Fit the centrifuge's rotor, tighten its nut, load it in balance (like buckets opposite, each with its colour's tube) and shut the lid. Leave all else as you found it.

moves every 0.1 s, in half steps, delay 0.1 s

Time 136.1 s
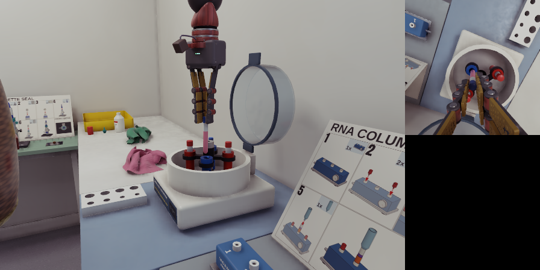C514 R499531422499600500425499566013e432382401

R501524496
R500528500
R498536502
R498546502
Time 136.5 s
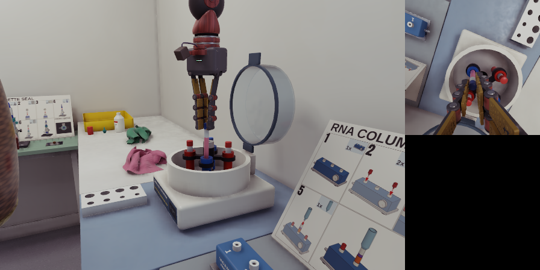C514 R500536421499600500425499566013e435385401

R496554501
R496554501
R496544501
R496532499
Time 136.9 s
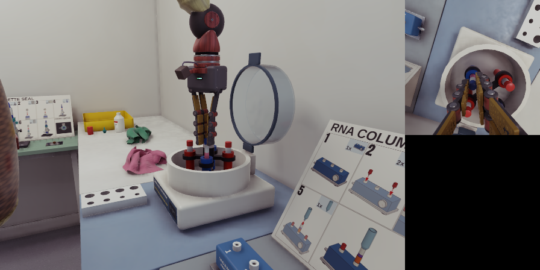C514 R500546422499600500425499566013e439393403

R496514499
R496502499
hold
hold
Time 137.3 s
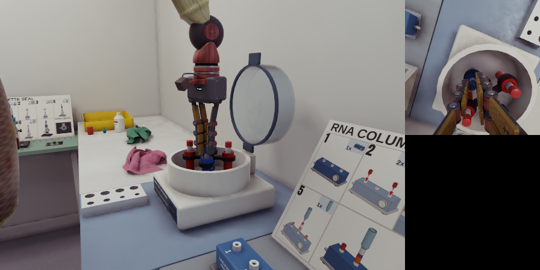C514 R500551422499600500425499566013e440396403

hold
R498496500500500500510
hold
hold
hold
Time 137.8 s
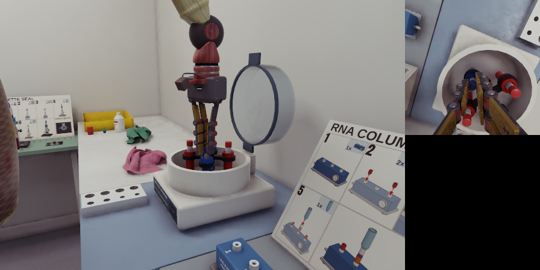C514 R500551422499600500425499566013e440396403

hold
hold
hold
hold
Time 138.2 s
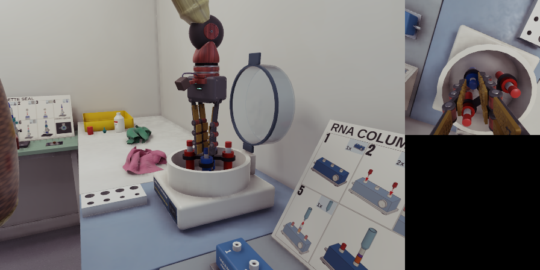C514 R500551422499600500425499566023e440396403

R498484502500498500500
R500458502500496500500
R503428505497488495513
R507404507495476493500
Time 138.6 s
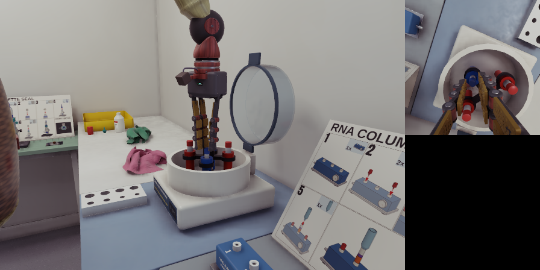C514 R500546422499600500424499565023e439394403

R510392512493466493500
R514386513491462492500
R517386515492460490500
R519386518492462490500
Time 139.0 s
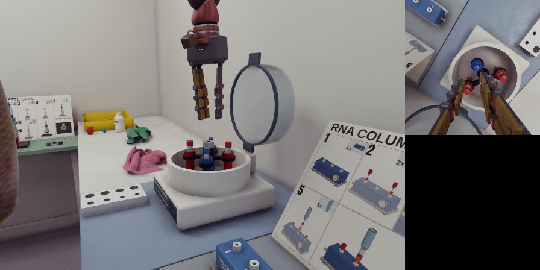C514 R503525424506600496411507545033e431381403

R520390522492462490500
R527396531492462490500
R530408538491462492500
R535418543492462490500
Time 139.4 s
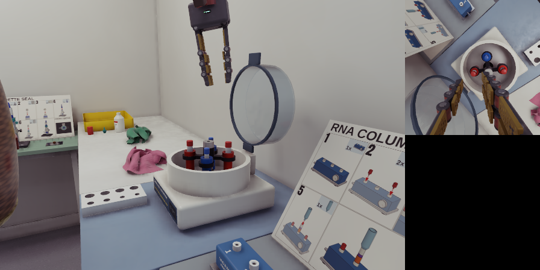C514 R508505429514599494403515519036e422370403

R540424550492462490500
R546424559492464490500
R550430562492464490500
R547446555492462490500
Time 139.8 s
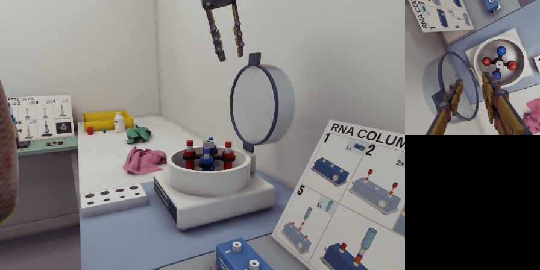C514 R518489440522597492403521492036e419367406

R543464542494462491500
R537478531494462491500
R532488524494466489500
R527496521496470491500
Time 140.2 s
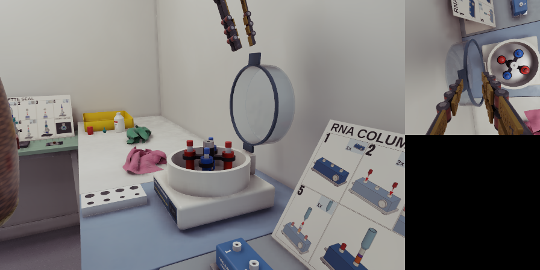C514 R527483449530595494411526463036e421369410

R519498516497480493500
hold
hold
hold
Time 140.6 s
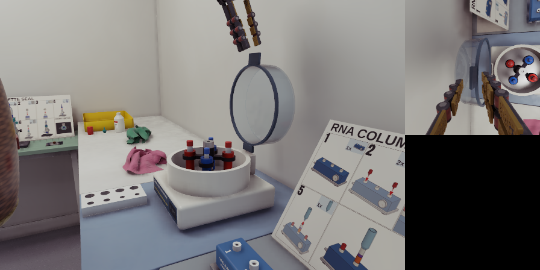C514 R530484451533594496415528455036e422370411

hold
hold
R498498500
hold
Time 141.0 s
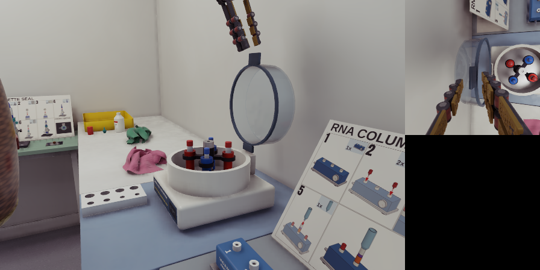C514 R530484451533594496415528455036e422370411

R498498498
R498498498
hold
hold
hold
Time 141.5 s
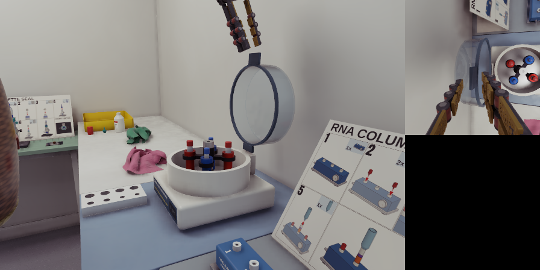C514 R531484451533594496415528455036e422370411

R504508501
R510522500
R512532500
R509526498500500500488
R487514492500500498500
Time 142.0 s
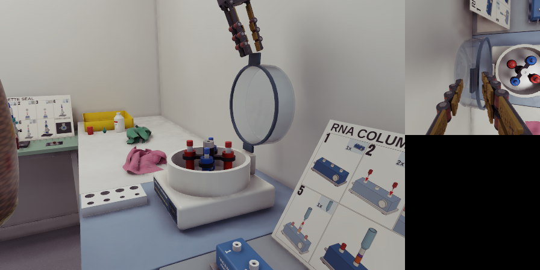C514 R533489451533594496415528455036e426374412

R464502483499500494500
R442496475498502487500
R426498470497506485500
R413508466497508483500
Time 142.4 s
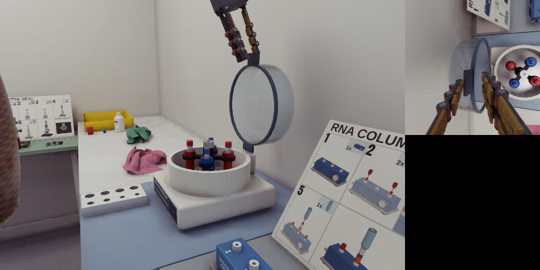C514 R526491448539592495416533456033e417368410

R407518463497508481500
R404530460498510479500
R404538460498512479500
R406546460498514477500
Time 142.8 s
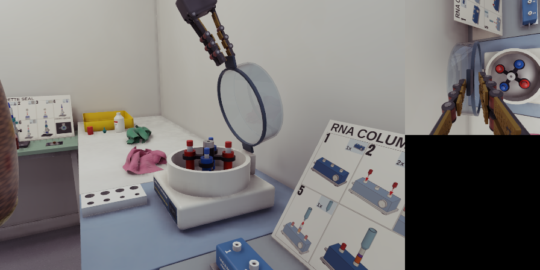C514 R510494441549587492419542460024e406364407

R411552463500516476500
R415560464502516476500
R419566465504518476500
R423576465507518475500
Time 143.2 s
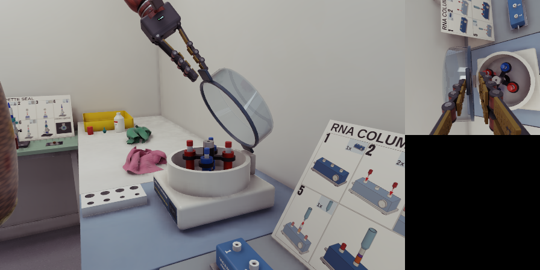C514 R490506433564576485424557469024e389375403

R429580469509518475500e480568511
R436584472511516476500e504558533
R447582476511516476500
R455582480512516478500
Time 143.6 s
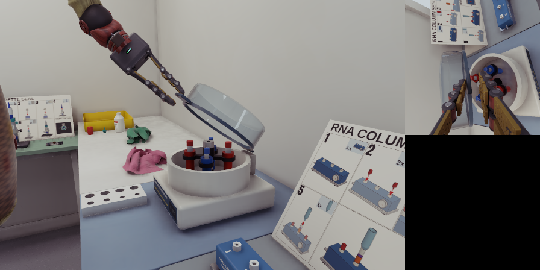C514 R477519428573566481432570479024e386385405

R461576483512514478500
R466570484512512480500
R474566487511512482500
R481560490511510484500
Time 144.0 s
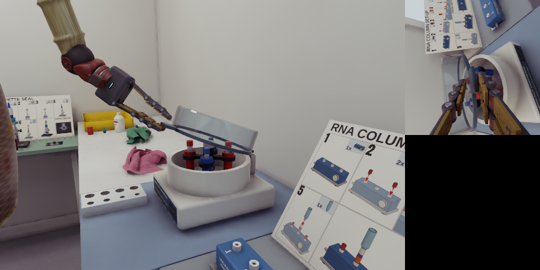C514 R469536425581555478442581491024e388400412

R485556493511508486500
R487550494510508490500
R491544494511506494500
R493536495511504496500
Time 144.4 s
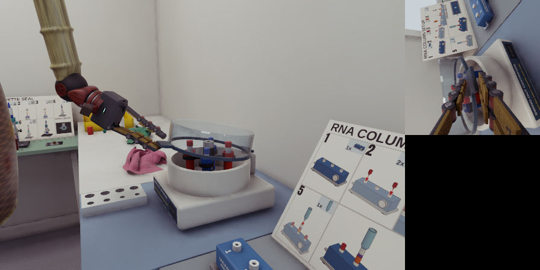C514 R466548424584548476451587500024e392412422

R495530495509504498500
R497524495506504499500
R498518498
R498512498504502501500
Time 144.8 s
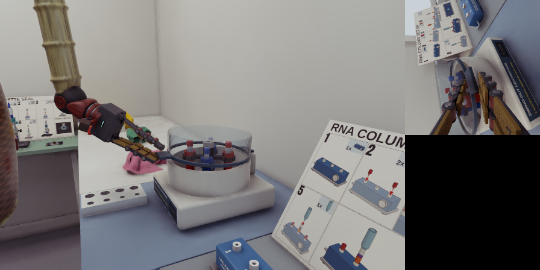C514 R465555424585547476453588507024e394419425

R498508498504502501500
R499506496504502499500
R499506496
R498506498
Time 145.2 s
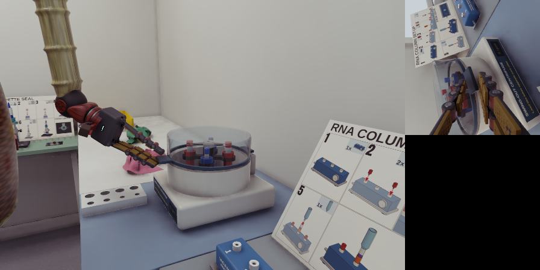C514 R465557424585548476453588510024e395421426

R500506498502500500500
R500506498504502501500
R499506496
R498506498502502498500
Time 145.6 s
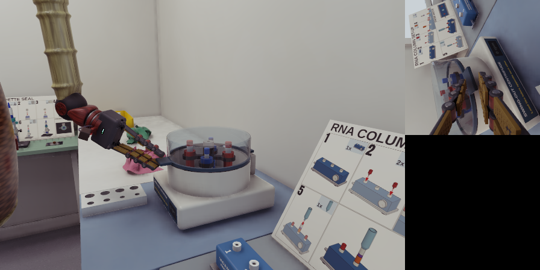C514 R465559424584548476454588512024e395423426

R498506498502500498500
hold
hold
hold
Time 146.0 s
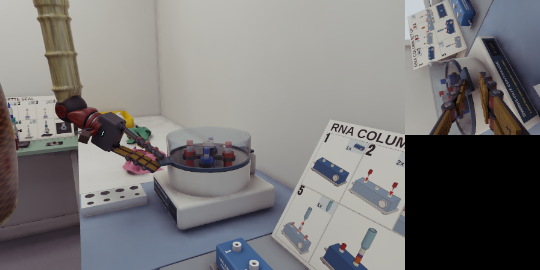C514 R465561424585547476455588513025e395424427

R477494502502500500507
R456486508
R445466512
R449446513500500500540
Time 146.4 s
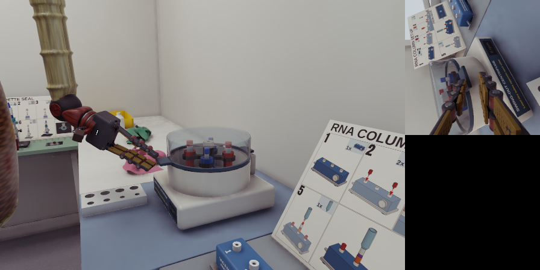C514 R459559425585548477454588513024e393423428

R449426513500500502540
R445414510500500502540
R447410511500502500533
R451418509
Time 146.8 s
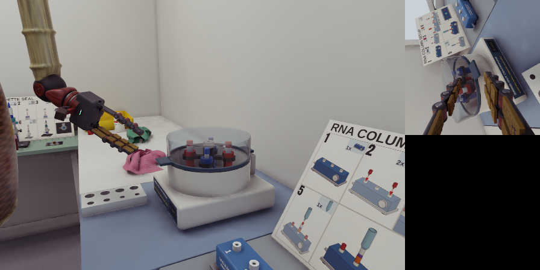C514 R447542428585548477454588513054e380406427

R462436509
R473454505
R487474502
hold
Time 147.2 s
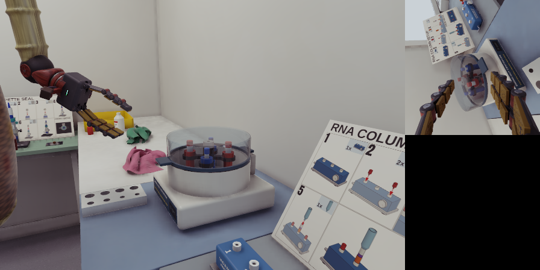C514 R441533430585548476454588513069e375398426

hold
hold
hold
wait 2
R499496496
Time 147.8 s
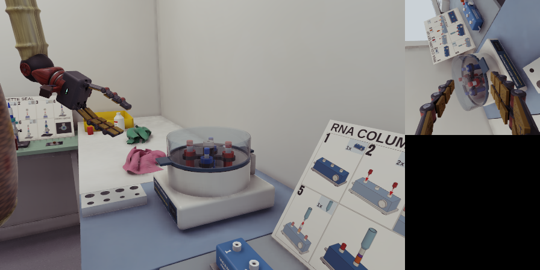C514 R441533430585548476454588513070e375397426

R501496494
hold
hold
hold
hold
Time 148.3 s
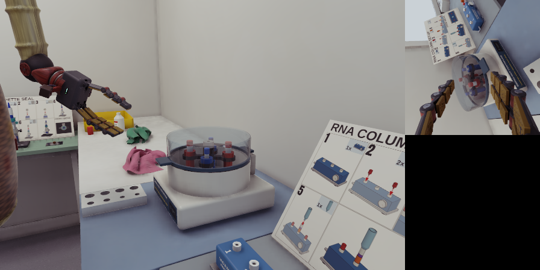C514 R442533430585548476454588513070e375397425

hold
hold
hold
hold
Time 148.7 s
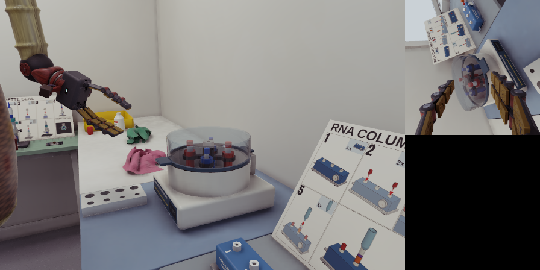C514 R442533430585548476454588513069e375397425

hold
hold
hold
hold
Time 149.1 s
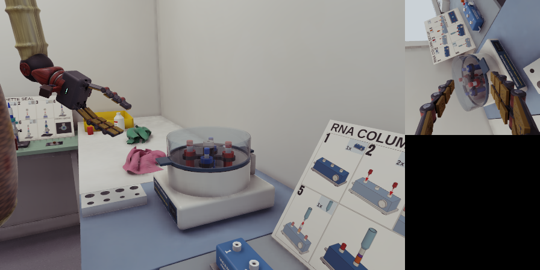C514 R442533430585548476454588513069e375397425

done
